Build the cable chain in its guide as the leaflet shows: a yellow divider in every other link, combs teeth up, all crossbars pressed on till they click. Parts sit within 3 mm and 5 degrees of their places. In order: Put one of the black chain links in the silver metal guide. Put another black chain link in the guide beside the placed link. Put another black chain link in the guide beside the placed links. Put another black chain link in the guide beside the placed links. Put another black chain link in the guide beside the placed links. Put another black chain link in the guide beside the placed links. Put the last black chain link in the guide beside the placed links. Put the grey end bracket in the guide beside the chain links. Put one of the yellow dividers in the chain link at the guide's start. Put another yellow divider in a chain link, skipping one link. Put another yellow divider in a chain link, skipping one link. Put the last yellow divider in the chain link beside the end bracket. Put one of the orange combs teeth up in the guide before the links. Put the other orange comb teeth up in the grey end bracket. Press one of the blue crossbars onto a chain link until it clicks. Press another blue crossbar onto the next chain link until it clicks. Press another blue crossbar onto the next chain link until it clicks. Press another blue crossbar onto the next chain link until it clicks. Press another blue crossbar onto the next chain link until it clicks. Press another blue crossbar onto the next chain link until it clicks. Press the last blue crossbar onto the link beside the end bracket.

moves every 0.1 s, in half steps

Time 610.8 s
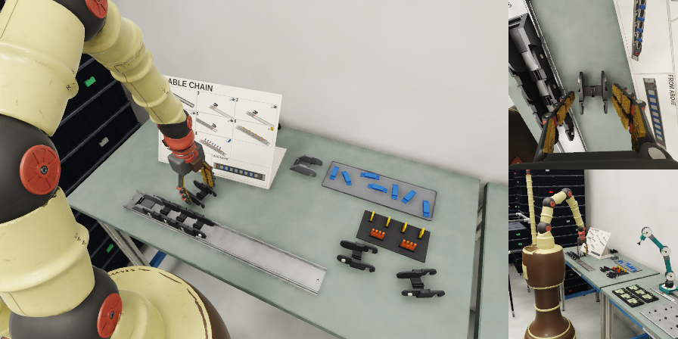C549 R439698404500600500563500578080e435536353

hold
hold
hold
hold
hold
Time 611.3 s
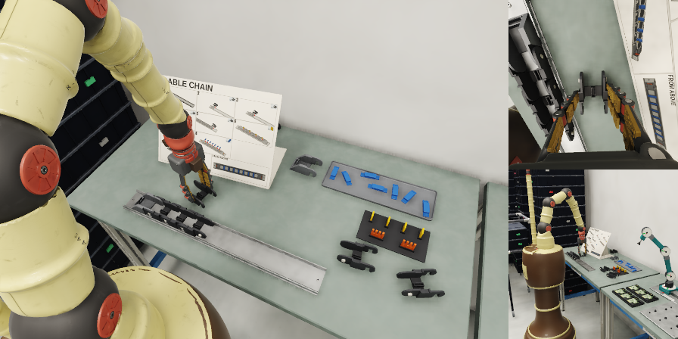C549 R439698404500600500563500578057e435536353

hold
hold
hold
R501470498
R502442494500498500500
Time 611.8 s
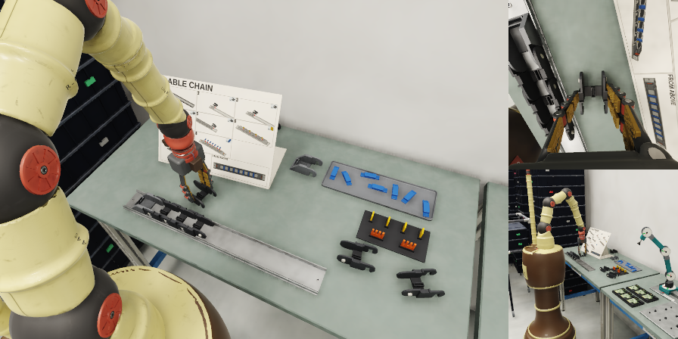C549 R439696404500600500563500578057e435534352

R506428485502480501500
R510436470499458502500
R514454468499442502500
R513472472498434499500
R512484474498430499500
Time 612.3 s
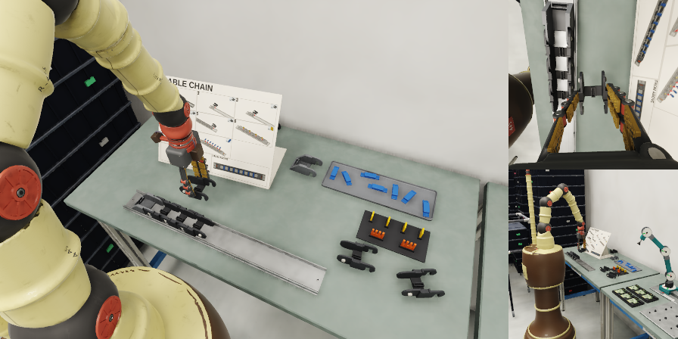C549 R442683398500600501529499596057e435525341

R509486474498428499500
R509486472500428500500
R511486471500430500500
R511488471500430500500
R511490471500428500500
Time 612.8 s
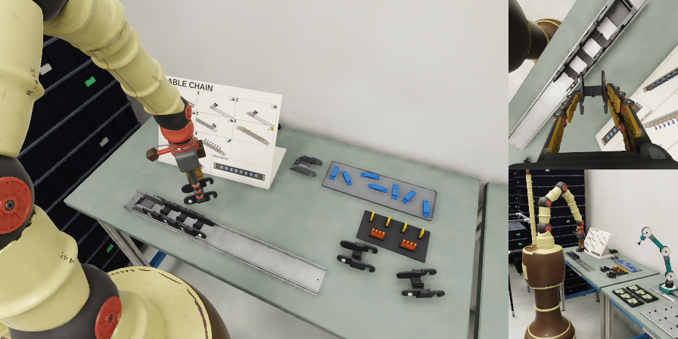C549 R444680392500600501465499594057e436521336

R511492471498428499500
R511492471498430499500
R510492473500430500500
R511492471499428502500
R511492471500428500500
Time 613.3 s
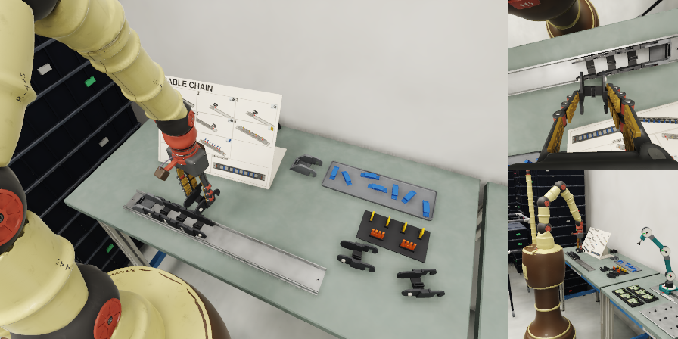C549 R447679385499600500415499553057e438519331

R513492472500430500500
R511494471500430500500
R511496471500428500500
R511496471500428500500
R511496471500428500500
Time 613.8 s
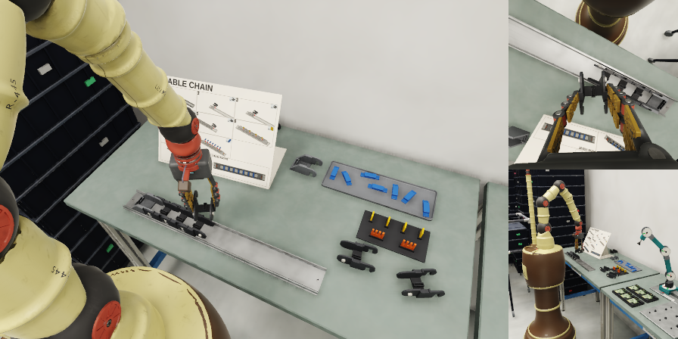C549 R450678378499600500400499491057e439517327

R511496471501428498500
R511500471501430498500
R510502470500430500500
R510504473500430500500
R510508473500436500500
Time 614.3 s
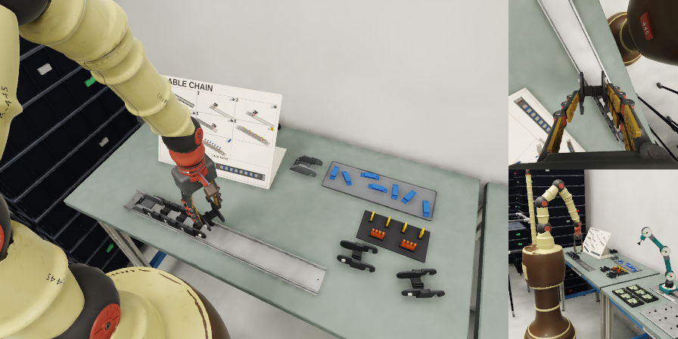C549 R453679371499600500426499433057e440517324

R509514474500444500500
R507522480500456500500
R506528489500468500500
R502524494500482500500
R501516496
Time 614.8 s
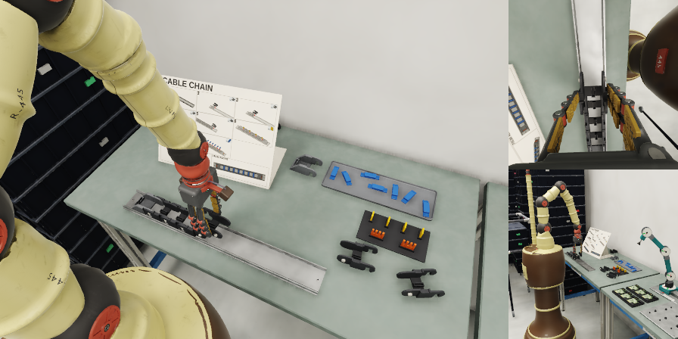C549 R454685368499600499454499411057e443520327

R501506496
hold
hold
hold
hold
hold
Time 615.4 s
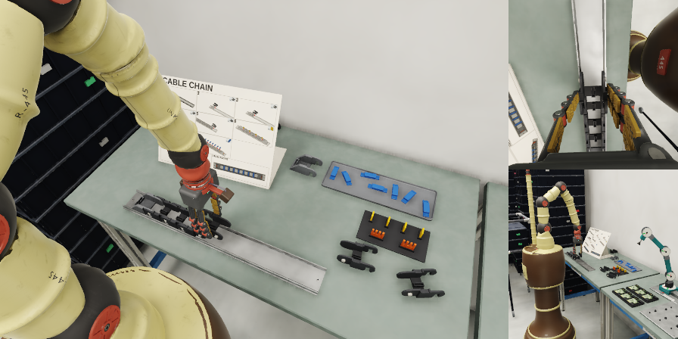C549 R455686367499600499454499411057e443521328

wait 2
R500498497
R498500499502498501500
R498504499
R500506500
R501508498
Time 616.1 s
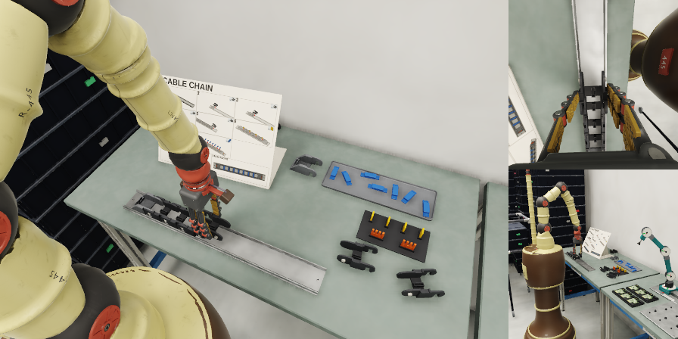C549 R454688368498600500455499411057e443521329

R501508498
R501510498
R501508498
R500508497
R500508497
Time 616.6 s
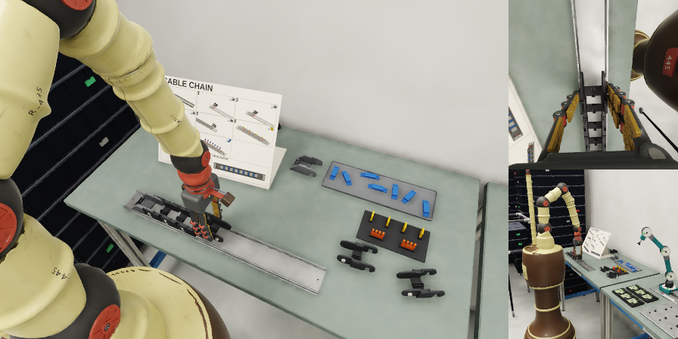C549 R454691368498600500455499411057e444523331

R501510496
R501510496
R500508497
R501508498
R501508498
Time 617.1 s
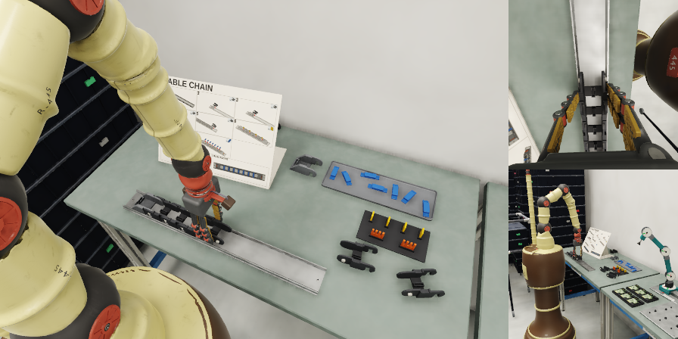C549 R454694368498600500455499411057e445526334

R501508498
R501508498
R501508498
R501510498
R501508498
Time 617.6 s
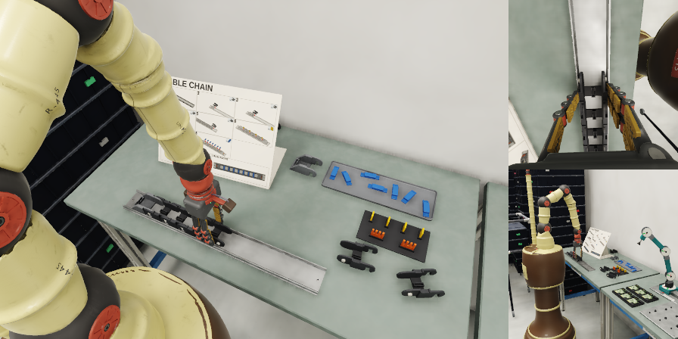C549 R454697368499600500455499411057e446528336

R501496498
hold
hold
hold
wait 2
R501498498501500498517
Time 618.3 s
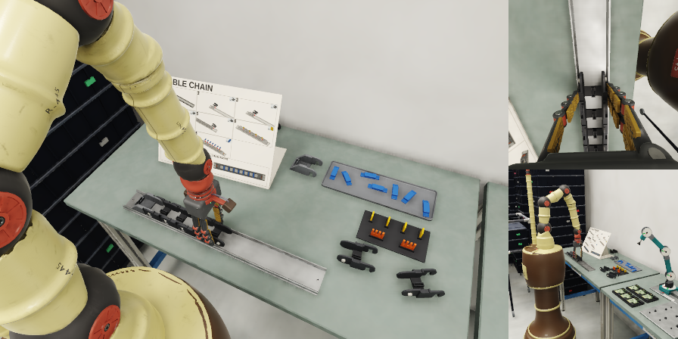C549 R454697368498600500455499411057e446528336

hold
hold
hold
hold
hold
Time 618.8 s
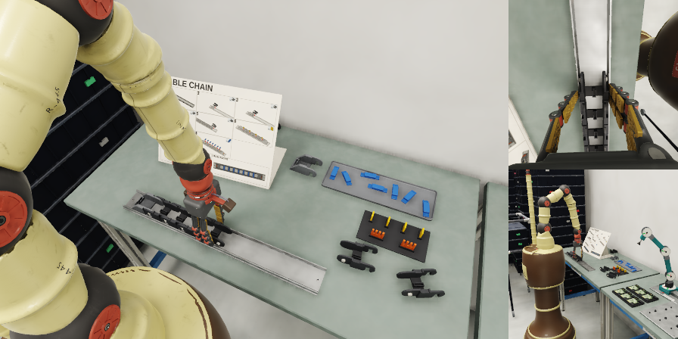C549 R454697368499600500455500411070e445528336

R499496494
hold
hold
hold
R504470498
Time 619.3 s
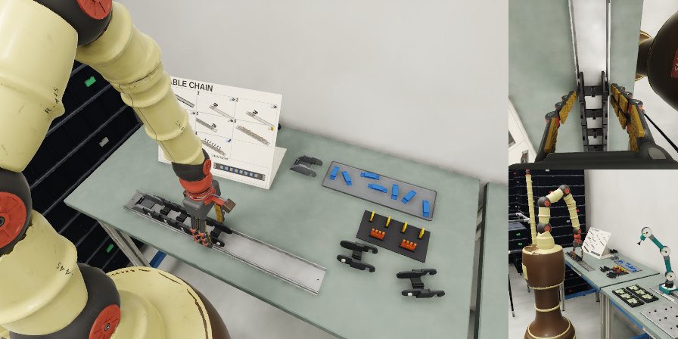C549 R454697368499600500455500411074e445528336

R515446493500500500506
R551440485
R589454477500498500500
R620466472
R634474470500496500500
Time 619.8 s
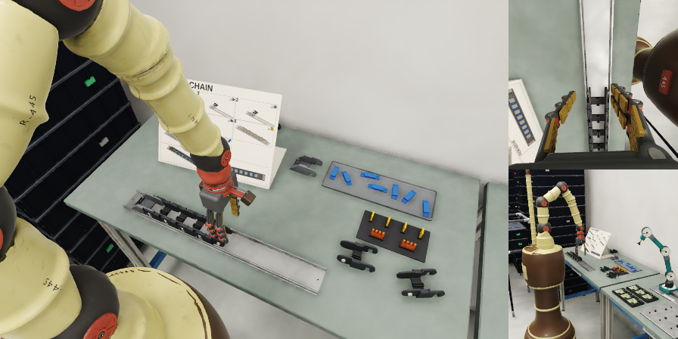C549 R470685364499600501456500410076e451521325

R637480467498494499500
R637482467498494499500
R638484465500496497500
R638486465500496497500
R638486465498494496500
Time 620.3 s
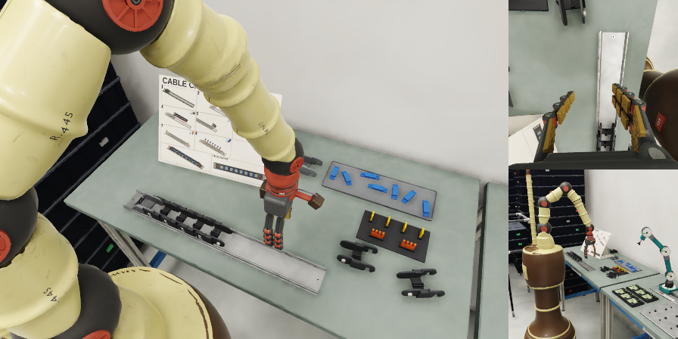C549 R506681357497600502461500408080e468522319

R638488465498494496500
R639490466498496496500
R637494467500496497500
R623502469500496497500
R603510474
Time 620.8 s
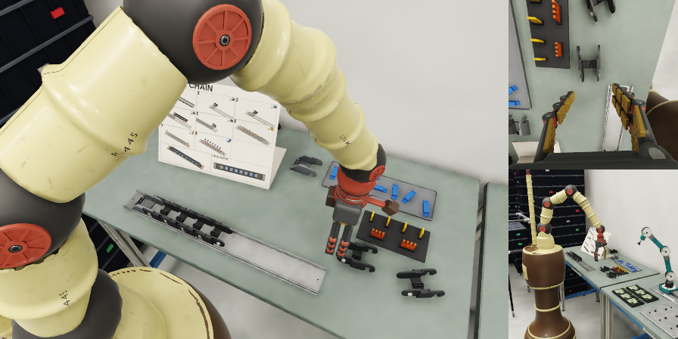C549 R541680349497600501465500406080e485529315

R573522482498498496500
R543528489
R516528495
R504518498
hold
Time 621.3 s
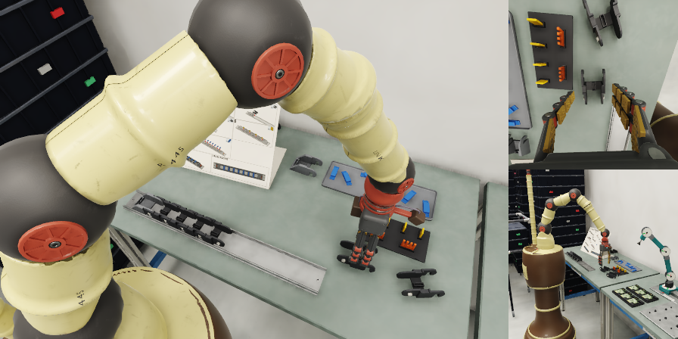C549 R552687347498600500466500406080e494536316

hold
R498496499
hold
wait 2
R496496499
R494496501
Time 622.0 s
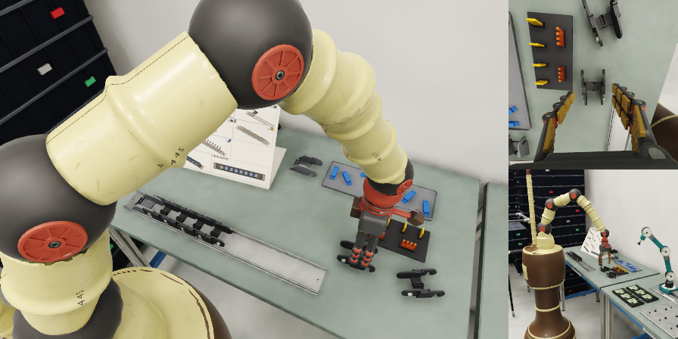C549 R552687347499600500466500406080e494536316

hold
hold
hold
R496514499
R494532501
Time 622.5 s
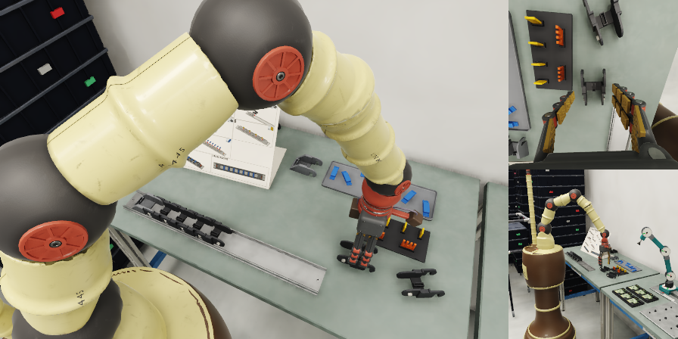C549 R551690347499600500466500406080e494536316

R493542500
R497536500
R497524500
R496512499
R496504499
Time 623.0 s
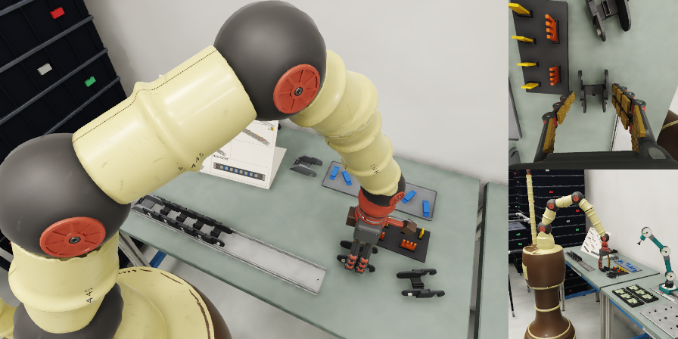C549 R551697347499600500466500406080e498542319

hold
hold
R498496499500500500465
hold
hold
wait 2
